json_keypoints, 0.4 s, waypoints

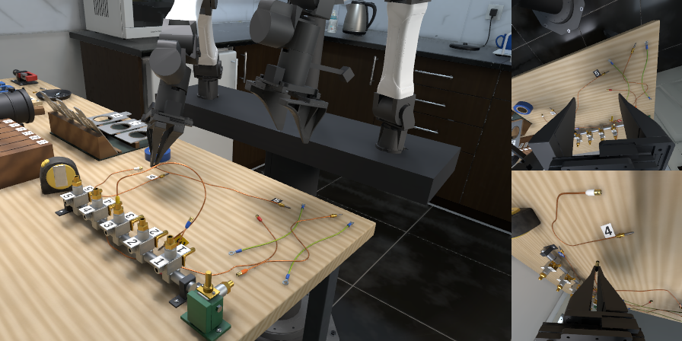R 506 -33 58, 49 22 -84, -76 57 -30, 5. L 354 199 149, 21 -7 -97, 31 95 0, 75. Camera 1013 584 419, -74 -52 -43, -60 80 6
{"right": {"points": [447.6, -59.4, 159.4, 516.0, -40.4, 61.8, 496.8, -26.0, 54.4]}, "left": {"points": [329.0, 207.4, 266.4, 369.2, 244.2, 149.5, 339.8, 153.9, 149.5]}}

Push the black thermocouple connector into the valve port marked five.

{"right": {"points": [503.1, -73.2, 161.6, 602.6, -40.1, 102.4, 592.7, -23.1, 98.7]}, "left": {"points": [329.0, 207.4, 266.4, 369.3, 244.2, 149.4, 339.8, 153.9, 149.4]}}
